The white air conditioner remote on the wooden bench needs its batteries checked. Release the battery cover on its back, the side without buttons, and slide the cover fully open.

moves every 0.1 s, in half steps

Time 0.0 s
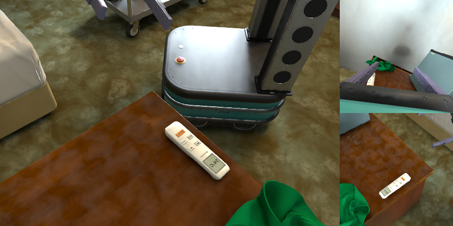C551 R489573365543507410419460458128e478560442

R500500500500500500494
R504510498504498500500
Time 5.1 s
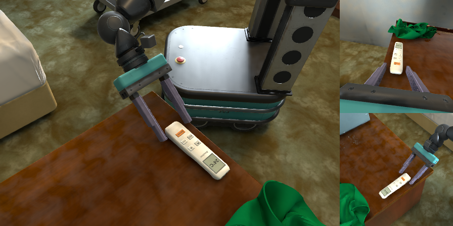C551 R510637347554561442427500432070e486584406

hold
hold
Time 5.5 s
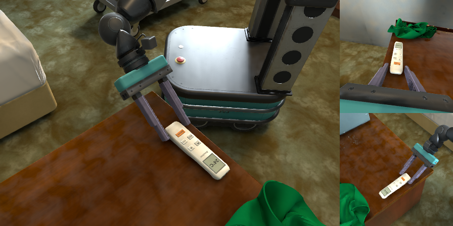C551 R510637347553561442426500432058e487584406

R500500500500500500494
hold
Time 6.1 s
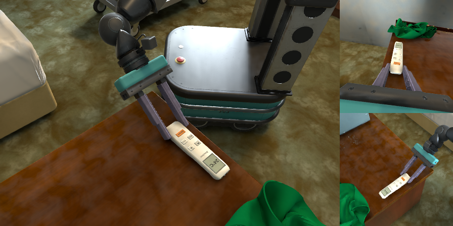C551 R510637347553561442426500432044e487584406

hold
hold
R500472500497498501494
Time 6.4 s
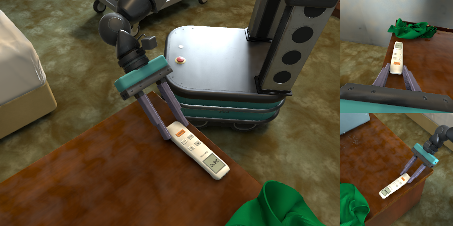C551 R510637347553561442426500432044e487584406

R500446500492494502500
R501434498479484509500
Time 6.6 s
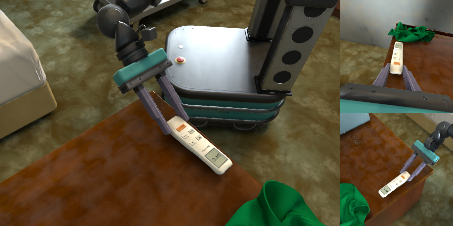C551 R510630347554560441429496430044e487580406

R505440496465474517500
R508448491451464529500
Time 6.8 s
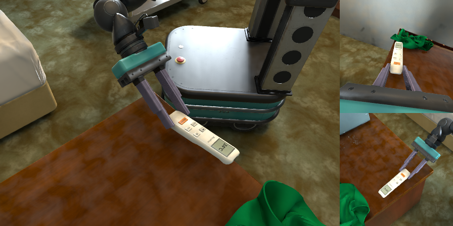C551 R511624346556556439437480424044e486577407

R509454489441458538500
R511460485438456540500
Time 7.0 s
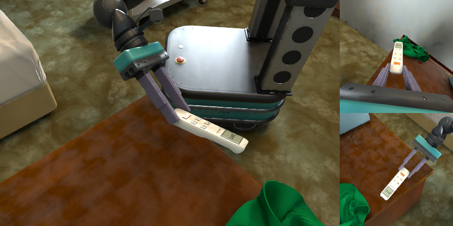C551 R512620345558551436455455423044e486576408

R512464484436458542500
R514468483435460544500
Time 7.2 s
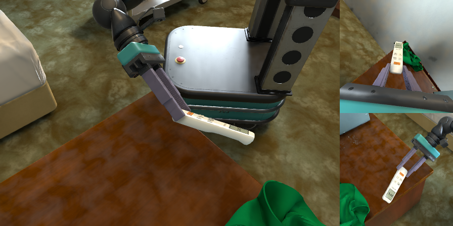C551 R513616343560546434475433430044e485576408

R514470483434462545500
R514474483434464545500
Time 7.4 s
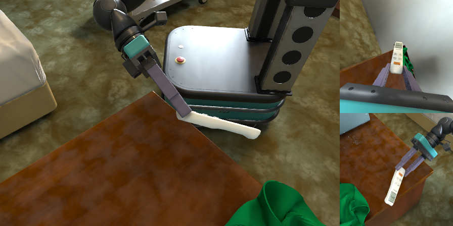C551 R515613341562540433496416446044e486576407

R514476483433468547500
R513478485433470547500
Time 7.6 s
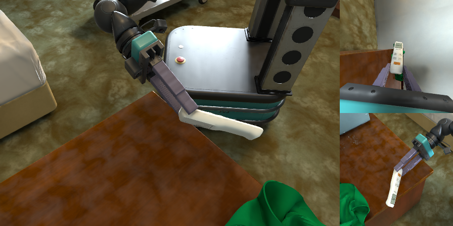C551 R516611340563535431516407468044e486577407

R513478489432472549500
R510480490434472550500
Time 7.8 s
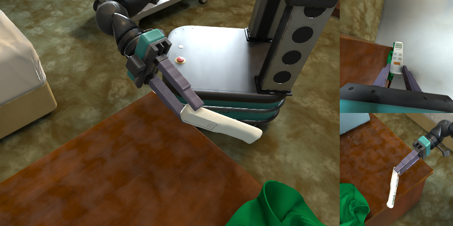C551 R517609339564530430536407493044e486579407

R510482490435474552500
R510484490435476557500
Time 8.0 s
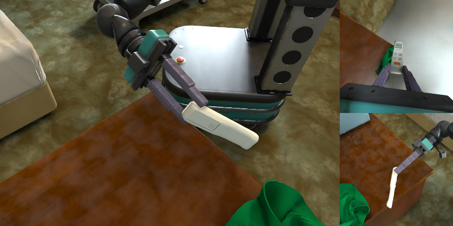C551 R518607337565526429553417517044e486580406

R508488493435476560500
R507488495437476561500
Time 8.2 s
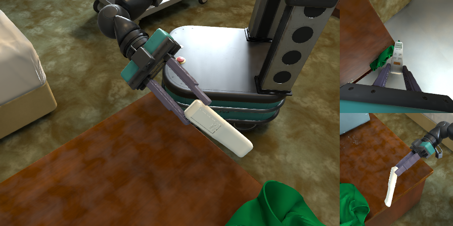C551 R519606337566525429567437540044e487580405

R506490494439478562500
R506492494440480560500
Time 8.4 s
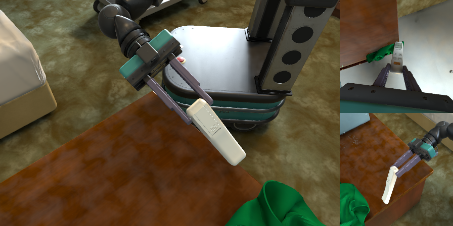C551 R520605336566524429574463556044e488579405

R504494498448482553500
R503496499460486541500
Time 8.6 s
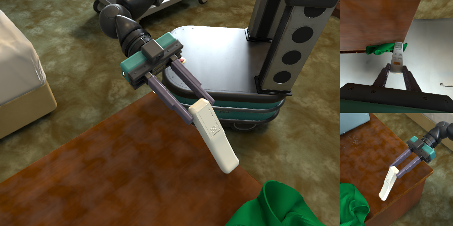C551 R520605336566524429575488565044e488579405

R502498501475490527500
R500500500489496512500
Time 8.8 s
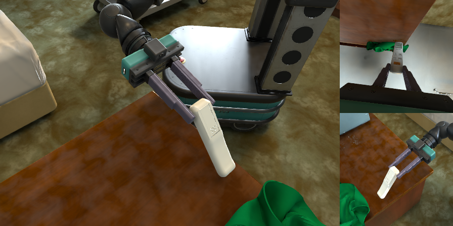C551 R520604336566524429574499568044e488579405

R500500500496498502500
hold
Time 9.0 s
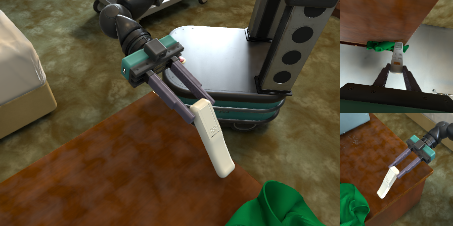C551 R521605336566524429573500568044e488579405

hold
R500516500
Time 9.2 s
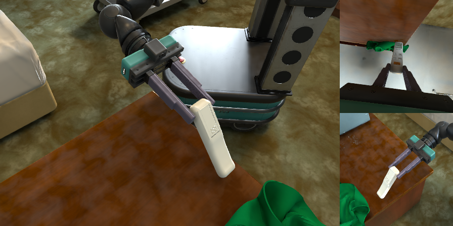C551 R521605336566524429573500568044e488579405

R499532502
R492536507502500504500
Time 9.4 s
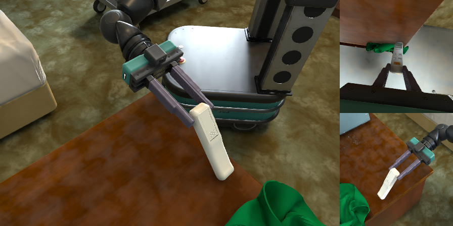C551 R520609336566524429573500568044e488582404

R486532513507500508500
R481532521514500515500
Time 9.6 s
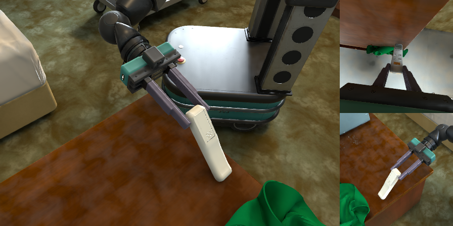C551 R519612338565528430573500568045e487583405

R479538525525500521500
R475544527531500530500
